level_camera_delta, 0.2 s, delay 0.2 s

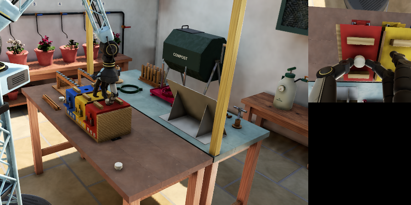R -202 628 1473, -1 100 2, -62 -2 78, 29, tips 0 -28 175, 30 94 177, 0 24 177, -30 95 176. Base. Camera 832, 3 40 92, 100 -7 0

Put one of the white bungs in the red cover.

R499511500500500500485t500515495i500500500m500477492r500500500 B500500500
